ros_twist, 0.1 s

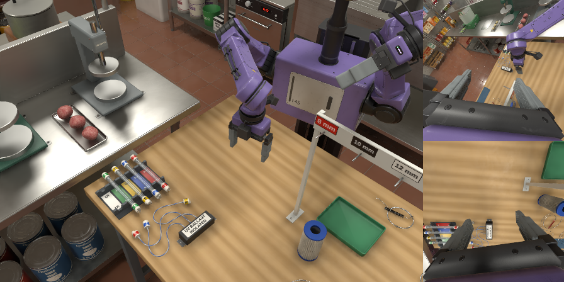R 532 -33 242, 0 0 -100, 0 100 0, 94. L 520 170 558, 51 -64 -58, -82 -15 -55, 94. Base. Camera 1186 306 1015, -57 -41 -71, -57 82 -2

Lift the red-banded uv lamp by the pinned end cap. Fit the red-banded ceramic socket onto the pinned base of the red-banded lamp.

right_twist: {linear: {x: 0.000, y: 0.000, z: 0.000}, angular: {x: 0.00, y: 0.00, z: 0.00}}
right_gripper: {position: 0.094}
left_twist: {linear: {x: 0.000, y: 0.000, z: 0.000}, angular: {x: 0.00, y: 0.00, z: 0.00}}
left_gripper: {position: 0.094}
cmd_vel: {linear: {x: 0.043, y: 0.000}, angular: {z: 0.00}}
